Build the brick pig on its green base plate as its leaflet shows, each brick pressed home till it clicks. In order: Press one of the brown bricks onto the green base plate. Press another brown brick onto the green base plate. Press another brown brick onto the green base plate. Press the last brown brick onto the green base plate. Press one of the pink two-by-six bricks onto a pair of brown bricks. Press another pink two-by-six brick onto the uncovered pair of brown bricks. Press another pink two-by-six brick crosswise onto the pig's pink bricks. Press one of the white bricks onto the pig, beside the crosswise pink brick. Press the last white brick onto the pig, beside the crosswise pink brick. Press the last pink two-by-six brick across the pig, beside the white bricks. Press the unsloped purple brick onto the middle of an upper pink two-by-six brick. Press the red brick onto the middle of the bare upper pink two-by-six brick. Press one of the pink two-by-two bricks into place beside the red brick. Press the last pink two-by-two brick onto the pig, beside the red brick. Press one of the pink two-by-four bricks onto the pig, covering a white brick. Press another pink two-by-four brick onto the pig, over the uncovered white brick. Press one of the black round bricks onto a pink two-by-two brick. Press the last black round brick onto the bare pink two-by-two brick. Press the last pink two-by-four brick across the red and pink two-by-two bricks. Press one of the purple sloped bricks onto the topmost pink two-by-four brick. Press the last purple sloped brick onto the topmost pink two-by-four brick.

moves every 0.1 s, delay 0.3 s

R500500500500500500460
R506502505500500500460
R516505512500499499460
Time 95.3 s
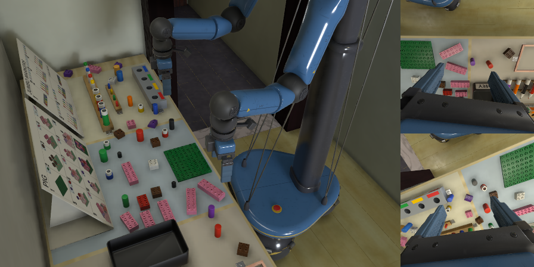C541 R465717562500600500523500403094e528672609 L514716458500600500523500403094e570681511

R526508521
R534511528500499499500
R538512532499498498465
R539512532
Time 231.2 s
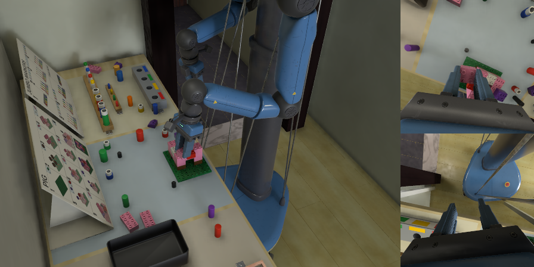C541 R493738595513598514572500431046e543665639 L484730489483598490440498580030e567697512

L498506513500506500500
L499504508500503500500
L500502503501502500500
hold
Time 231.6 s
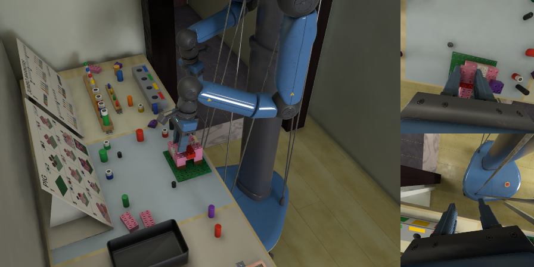C541 R493738595513598514572500431046e543665639 L481735500484598493457500590030e567697512

L500499500500500500500
hold
L500500500
L499502499500499500500
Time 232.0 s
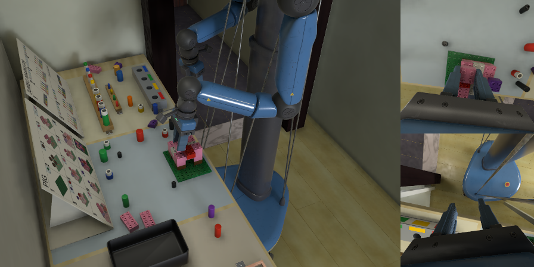C541 R493738595513598514572500431046e543665639 L480736502483598494461499592030e567697512

L499505499499499499500
L499508499
L499510500
L500510500
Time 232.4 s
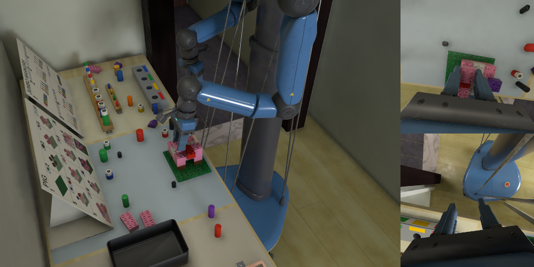C541 R493738595513598514572500431046e543665639 L480736502484598493460499592030e567697512

L501508501
L501507501
L501505500
L500505500
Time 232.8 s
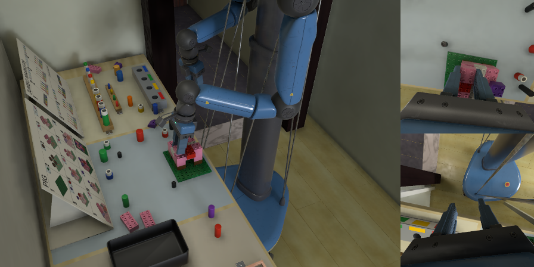C541 R493738595513598514572500431046e543665639 L480740501484598492460501592030e567697512

L500505500
L500506500
L500508500
L500511500
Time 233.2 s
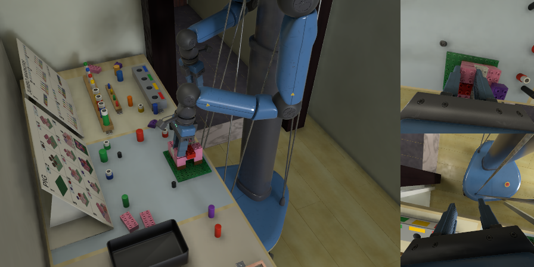C541 R493738595513598514572500431046e543665639 L480743502484598492460501592030e568697512

L500511500
L500511499
hold
hold
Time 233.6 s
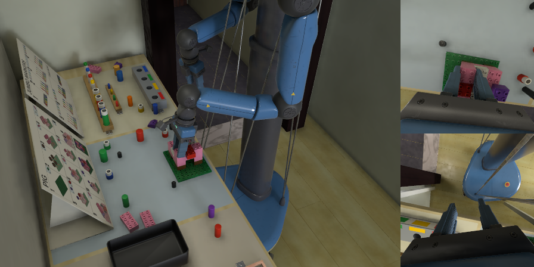C541 R493738595513598513572500431046e543665639 L480744502484598492460501592030e568697512

R489501495502502501500 L501506500500500500510
R477503491504505503500 L501502500500500500509
R464503488505508504500 L501501500
R454504487506510505500 L501499500
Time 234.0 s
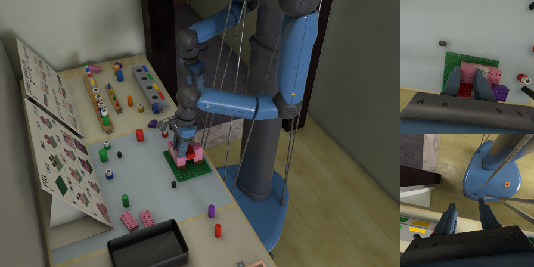C541 R493738595513598513572500431046e543665639 L480744502484598493460500592030e568697512

R449504489506512505500 L500488500
R448503493505512504500 L501477500500498500507
R447502497503512504500 L506477498501492500500
R447502501503512503500 L513483497502486499500
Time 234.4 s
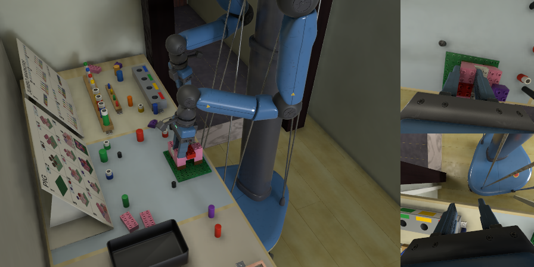C541 R479740590509598519564509423046e537678627 L480744502484598493460500592039e568697512

R448502506502512503500 L517488496502482499500
R449502509501511503500 L517492496502482500500
R450502515500512503500 L518495497502482499500
R452502520500512502500 L518497497502482499500
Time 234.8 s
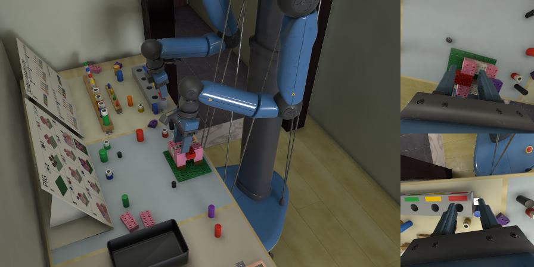C541 R455741588508597523547517414046e523691607 L483735501485599493450499586046e569697512

R454502524499511502500 L518499497502482499500
R455502526498511503500 L517500498502482499500
R458502530498511503500 L517501498502482499500
R460503533498511503500 L518501498501482499500
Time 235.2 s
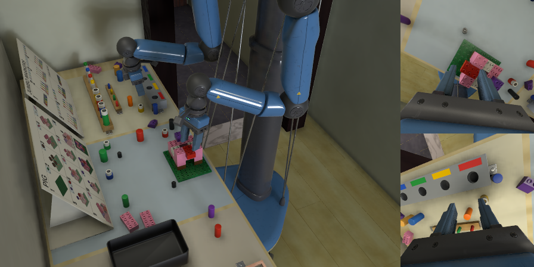C541 R433742594509597522530518406046e506696595 L491732500488599492428497569046e574697513

R463503535497511503500 L519501498501482499500
R465503537497510503500 L518502498502482500500
R467504539497510503500 L518502498502482499500
R469505541497510503500 L518502499501482499500
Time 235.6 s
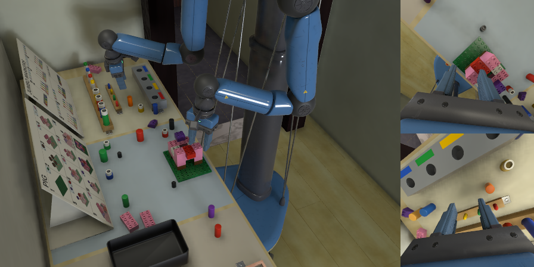C541 R414743606509598517513515402046e487697593 L499732499491599492411496546046e580696514

R472505543498510503500 L517502499501482499500
R475506544498509503500 L517503499502482499500
R476507545497509503500 L517503499502482499500
R475508545497510504500 L518502500501482499500
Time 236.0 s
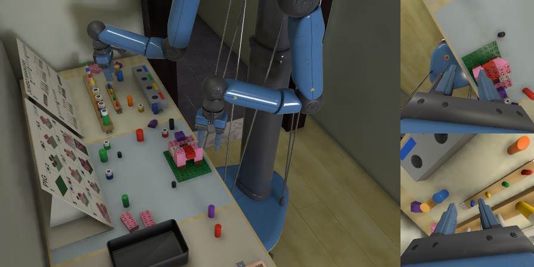C541 R399745623508599510497510401046e471695598 L507733498494600492402496520046e587694515

R474509543497510504500 L517502500501482499500
R473509539497509503500 L517502500501482499500
R474509531498508503500 L517502500501482499500
R477508522499507503500 L517502500501483499500
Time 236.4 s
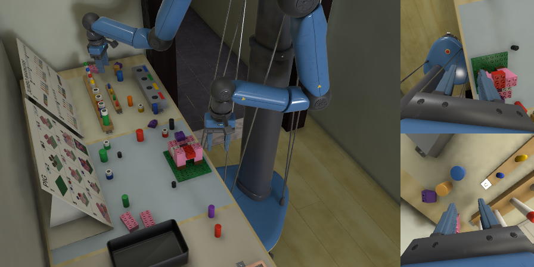C541 R387748643505600505482505402046e457689608 L514734498497600494400497492046e593692518

R484506514500505502500 L517502500501482499500
R489503508500503502500 L517502500501482499500
R495502503 L517502501501482498500
L517502501500482498500
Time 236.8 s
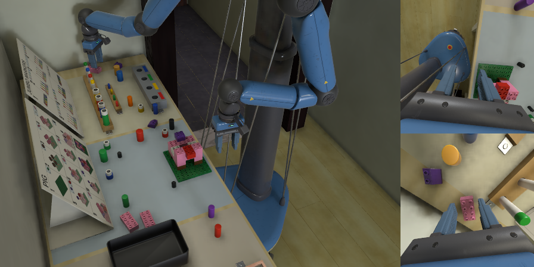C541 R376752657502600500469501405046e444679619 L522735498500600495406498465046e598690520

L517502502500482499500
R500500499 L516501502501482499500
L516501502501482499500
L516501503500482498500
